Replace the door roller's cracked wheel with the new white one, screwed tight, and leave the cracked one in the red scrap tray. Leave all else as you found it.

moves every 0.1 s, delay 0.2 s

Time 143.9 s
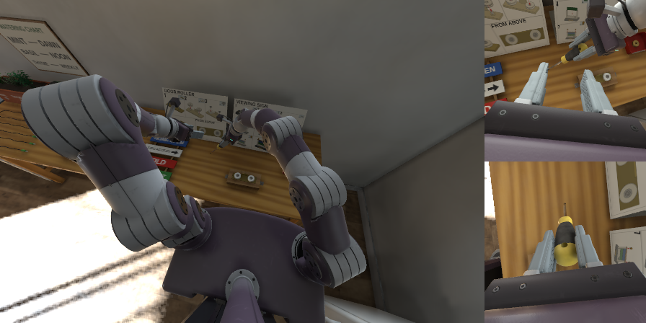C559 R472664384444582514521497598031e526583321 L453624364539575554581500441050e452532288

R482503516502507510500
R489501510502504506500
R495500503501502503500
hold
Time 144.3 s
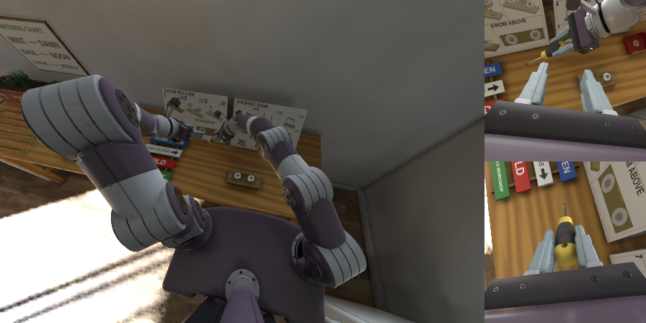C559 R462666393434572523533500595031e524593323 L453624364539575554581500441050e452532288

R501498499
hold
hold
hold
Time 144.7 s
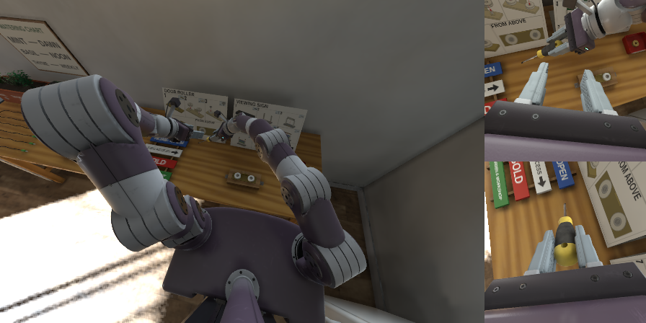C559 R461666394433571524534500594031e524594323 L453624364539575553581500441050e452532288

R501510499500500500508
R501522499
R501530499
R502533499
R504530498
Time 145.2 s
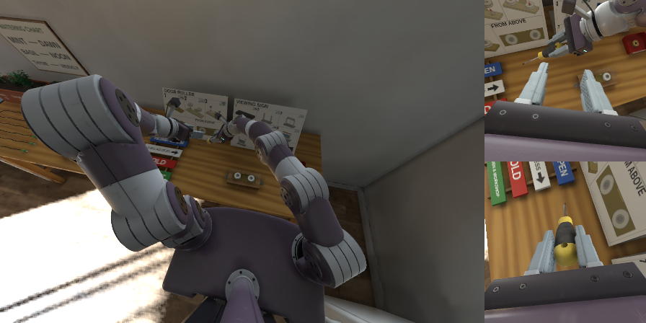C559 R461673394433571523534500594031e524601324 L453624364539575554581500441050e452532288

R507525496
R512523494501501500500
R517524493
R517524493500500500508
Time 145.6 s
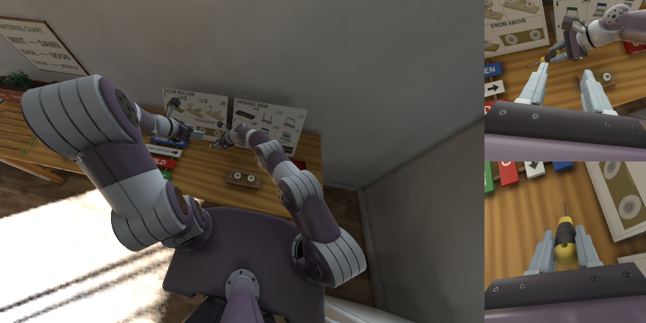C559 R463686393433571524534500594031e525610324 L453624364539575553581500441050e452532288

R516528493
R513529494
R511529495
R508524496500501500500
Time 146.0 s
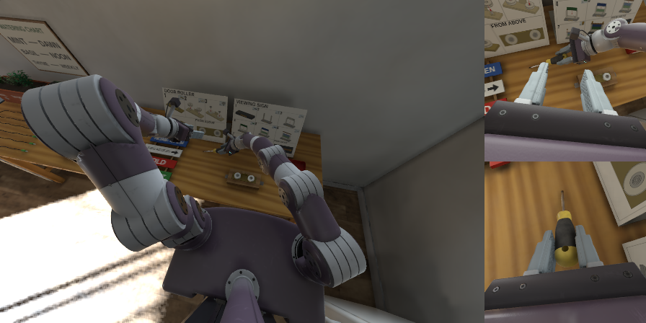C559 R470698391433570524534500594032e528619323 L453624364539575553581500441050e452532288

R506520496
R504514497
R503510498500500499516
hold
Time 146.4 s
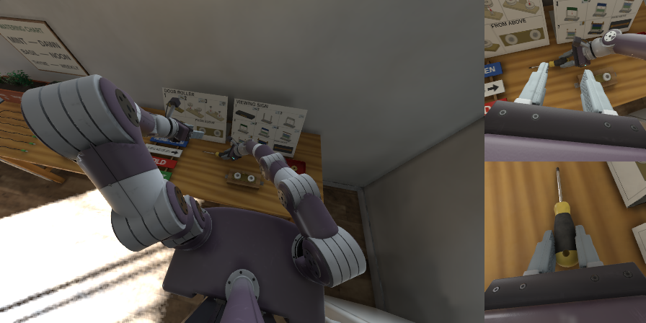C559 R473708389433570524535500594031e530628322 L453624364539575554581500441050e452532288

hold
hold
hold
hold
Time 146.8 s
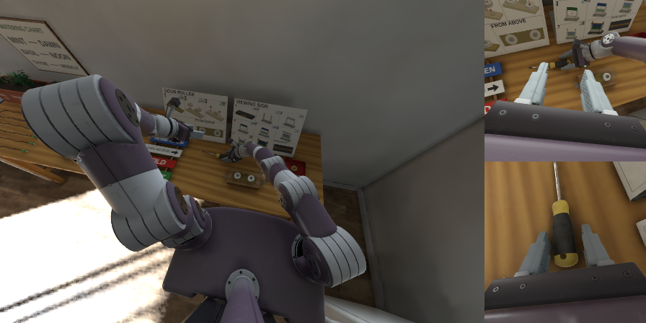C559 R473710389434571524534500594048e530629322 L453624364539575553581500441050e452532288

R501488499500500500504
R501476499500500500506
R503466498500500499500
R505461497499500497500
